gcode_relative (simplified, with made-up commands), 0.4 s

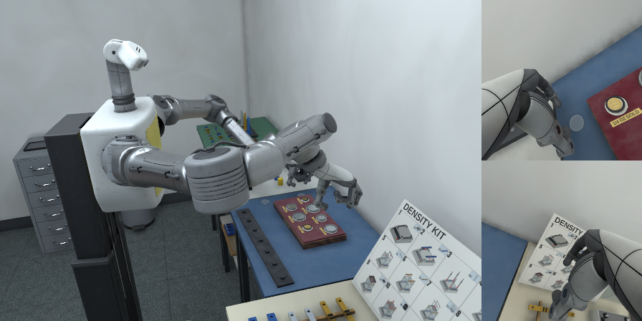R 621 -264 293, 0 0 -100, 99 -11 0, 30, tips 14 19 122, 16 83 123, 7 47 80, -11 43 71. L 642 326 58, 3 1 -100, -97 -24 -3, 22, tips 15 -24 123, 17 -77 124, 6 -47 80, -11 -44 71. Base. Camera 336 -1167 851, 4 91 -40, 100 -7 -6

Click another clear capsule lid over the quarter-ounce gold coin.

T1 G91 G1 X0.0 Y0.0 Z0.0 A0.0 B0.0 C0.0 S30.4
T2 G91 G1 X0.0 Y1.7 Z-0.2 A-0.1 B0.0 C0.4 S22.2
